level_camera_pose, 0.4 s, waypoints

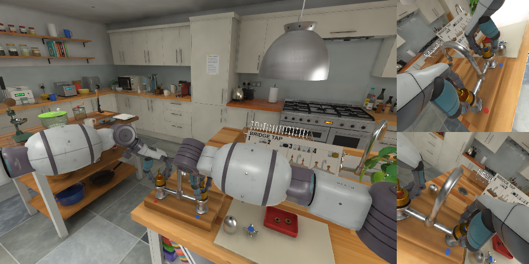R 10 477 556, 0 100 0, 45 0 89, 31, tips 15 31 152, 32 81 154, 6 84 154. L -173 478 639, 0 100 1, -89 1 -46, 29, tips 23 -34 152, 29 -88 155, 5 -78 153. Base. Head 23 22. Camera 618, 0 38 93, 100 0 0
R503619389500600500545500589031t500500500i500500500m500500500 L457619410500600501411501454029t500500500i500500500m500500500 B500500500 E500500

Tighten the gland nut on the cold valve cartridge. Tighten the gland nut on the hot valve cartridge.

R504619388500600500547500588033t499498500i500501500m500501500 L458619409500600500410500456031t509501500i499499500m499499500 E499500
